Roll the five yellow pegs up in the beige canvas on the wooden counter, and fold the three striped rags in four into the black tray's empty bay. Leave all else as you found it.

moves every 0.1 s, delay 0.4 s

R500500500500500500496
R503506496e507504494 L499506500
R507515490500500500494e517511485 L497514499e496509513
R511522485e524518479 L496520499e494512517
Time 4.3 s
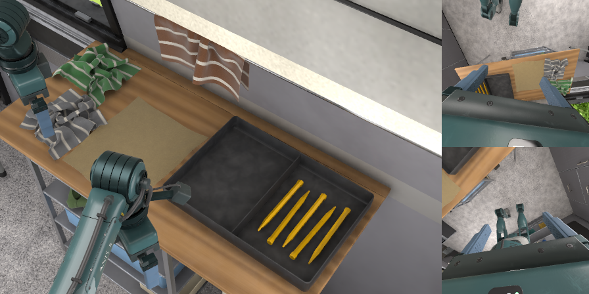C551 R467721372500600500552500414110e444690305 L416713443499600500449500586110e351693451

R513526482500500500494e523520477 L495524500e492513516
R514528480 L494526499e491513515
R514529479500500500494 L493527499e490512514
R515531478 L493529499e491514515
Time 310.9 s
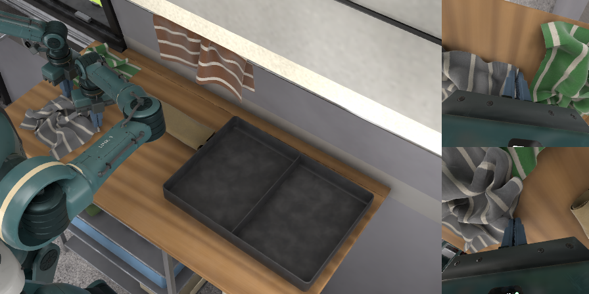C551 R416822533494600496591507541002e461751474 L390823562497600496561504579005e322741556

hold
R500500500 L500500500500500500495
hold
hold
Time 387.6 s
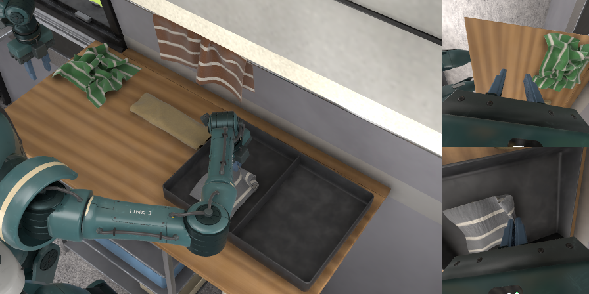C551 R513813489515597520559475577003e496750403 L379792551500600500568500574038e305725551

hold
R501502500500500500490
hold
hold
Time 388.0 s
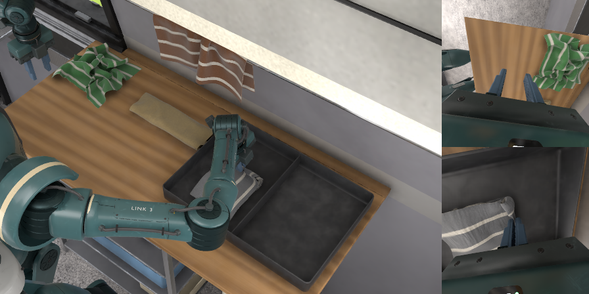C551 R516818493516596521559473577004e496753407 L379791551500600500568500574038e305725551

hold
R500501500500500500515
R501500500500500500517
R505500504502500499500
R508498508505500497506
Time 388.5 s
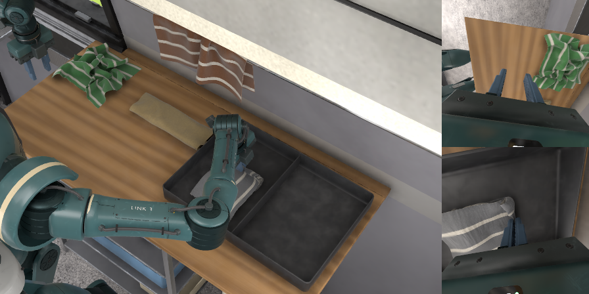C551 R516818493516596521559473577003e496753408 L379791551500600500568500574038e305725551

R510499512506500496500
R512499514506500495500
R512498516506500495500e500499507
R511495515505500496500
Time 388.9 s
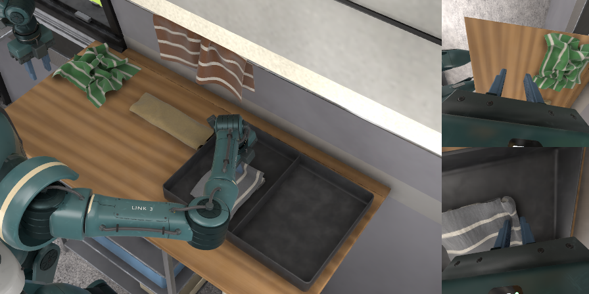C551 R518818494517596523558471576022e496753408 L379792551500600500568501574038e305725551

R505486508504500497500
R498478499502500498503
R494475494
R491476493499500501503
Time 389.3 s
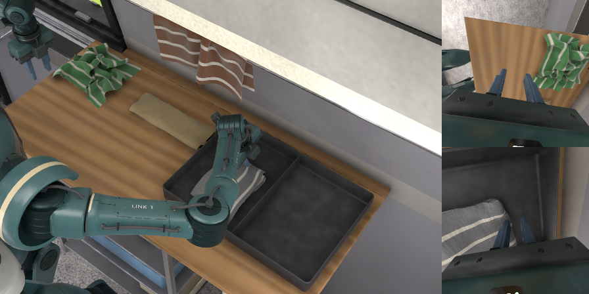C551 R523818500524592531556461573022e495754410 L379791551500600500568500574038e305725551

R489478491498500502500
R486480489497500502500
R483481486497500503500
R481482486497500503503
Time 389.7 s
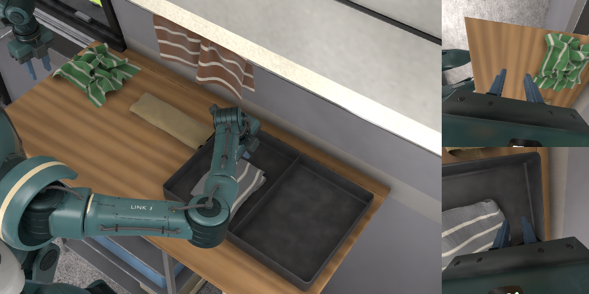C551 R522810500526591534555457572025e496751408 L379791551500600500568500574038e305725551

R480483485497500502500
R479484485497500502500
R479485486497500503500
R479486488497500503503
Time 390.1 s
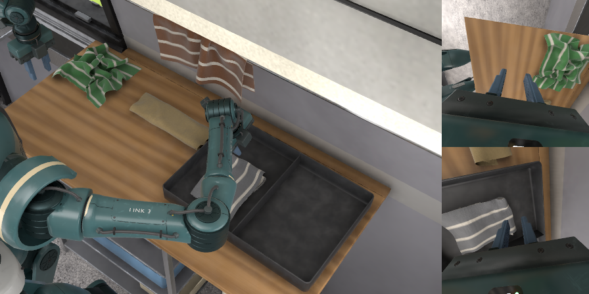C551 R515800494523593530556463574029e496748404 L379792551500600500568501574038e305725551

R479487489497500502500
R479488490497500502500e500492498
R479489492497500503500
R478490492496500503500
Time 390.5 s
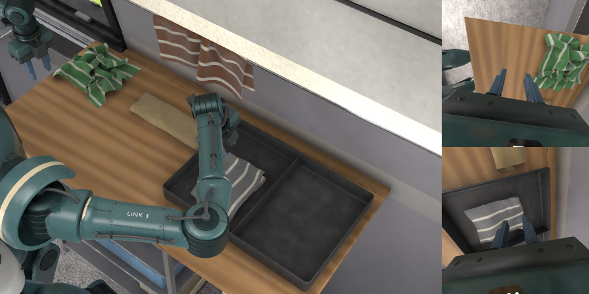C551 R506793488520595526557467575032e496745399 L379791551500600500568500574038e305725551

R477491493496500503500
R477491495497500503503
R478491496497500502500
R479492496497500502500
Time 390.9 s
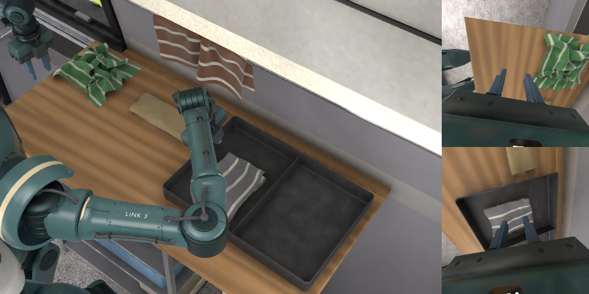C551 R496788484516596522559473576032e495743398 L379791551500600500568500574038e305725551

R479494497498500502500
R481495497498500502500
R489497498
hold
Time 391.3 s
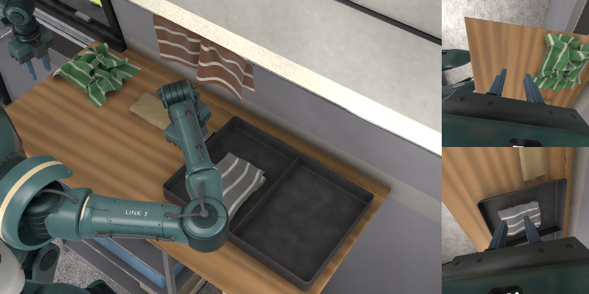C551 R488784482514598517559478578035e496741400 L379792551499600500568501574038e305725551

hold
hold
R494500505 L500500502
R486501511499501501500 L500501505500499500500
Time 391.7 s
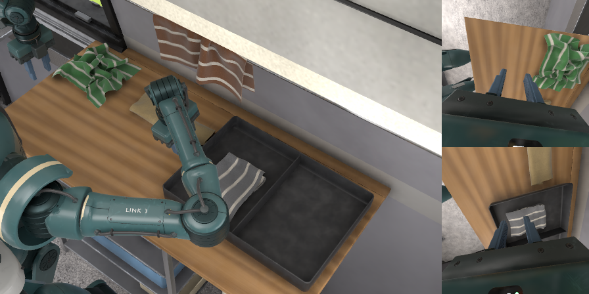C551 R480782480511598514560482578035e496740402 L379792551500600500568500574038e305725551

R481501515 L500502507
R479502516499501501500e500495524 L499502507
R477502518499501501500 L499502507500499500500
R475502520499501502500 L500502509
R473504522498501502500 L500503510
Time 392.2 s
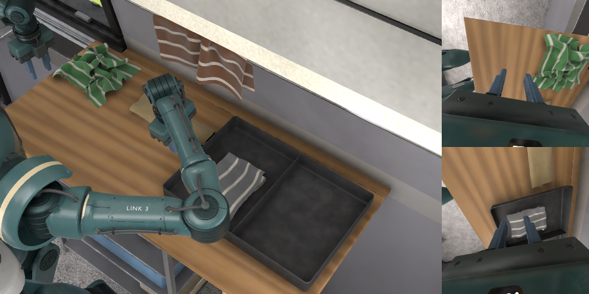C551 R477782483511598514560482578035e496740405 L379792552500600500567500574038e305725551

R471506524498501502500 L500504510500499500500
R470507525 L499505510
R469507526499501501500 L499506511501499500500
R469508527498502502500 L500506511
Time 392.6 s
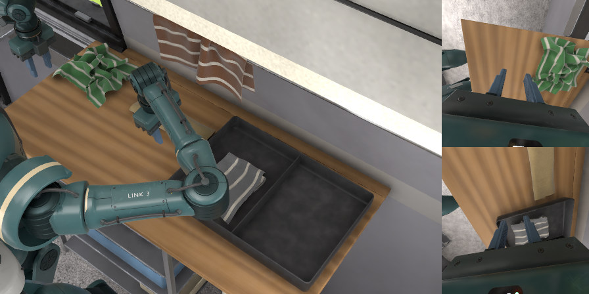C551 R467783490509599512562485577035e496739418 L379793556499600500566501575038e305726551

R469509528498502502500 L500506511500499500500e501498500
R469510529498501502500 L500506511
R469510529499501502500e480501535 L500506511500499499500
R470511529499501501500 L500508511500498500500
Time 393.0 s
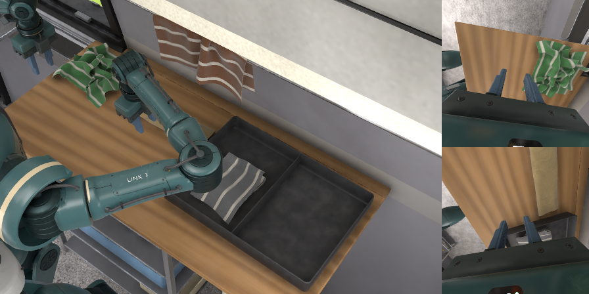C551 R454786501508599509563488577035e492740435 L379795560499600500565500576038e306727552

R471511529499502501500 L500508511
R472512529499502501500 L500508511501499499500
R474513529500502501500 L500508511
R476515529501503500500 L500508511501499499500
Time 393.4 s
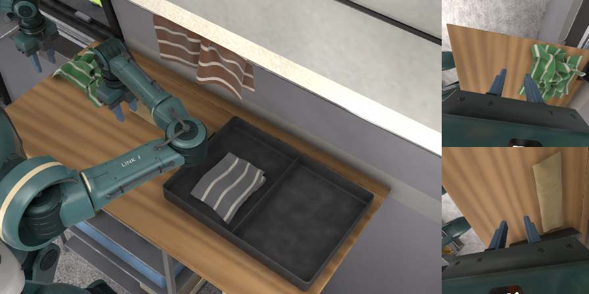C551 R441790514505600506565493575035e484741452 L379797565500600500564500577038e307727552

R478517530501503500500 L501509510
R480517530500503500500 L500510509501499500500
R482517529500502500497 L500510509501499500500
R484517527501502500500 L501509509501499499500
